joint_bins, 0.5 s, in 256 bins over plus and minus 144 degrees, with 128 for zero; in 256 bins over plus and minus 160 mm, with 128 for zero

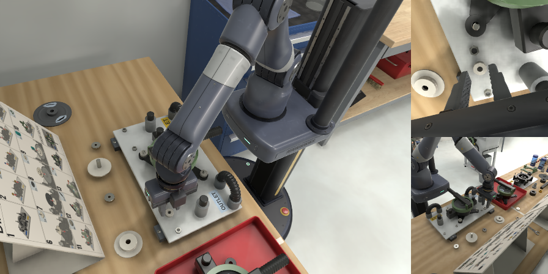R joints -25 47 81 0 52 -66, 509 206 33, 0 0 -100, -100 0 0, 30. Torso joints 543. Base. Camera 709 546 740, -42 -53 -74, -86 50 13

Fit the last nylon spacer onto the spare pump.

128 129 128 128 126 128 69 128 128 128 128
